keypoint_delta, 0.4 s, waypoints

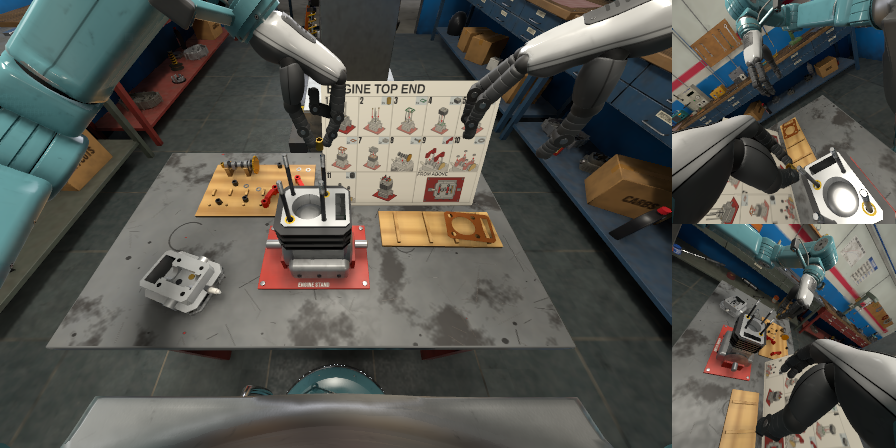R 216 167 250, 0 100 0, -87 0 50, 72, tips 15 3 125, 21 90 126, 4 90 126. L -24 195 290, 2 99 -15, -99 0 -13, 1, tips 15 -35 124, 16 -57 125, 6 -45 63. Base. Head 0 55. Camera 495, 0 82 57, 100 0 0

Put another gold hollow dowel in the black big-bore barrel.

R500500500496500502504500498t500500500i500500500m500500500 L505498492502500501493500499t501492498i501508497m500500501 E499500
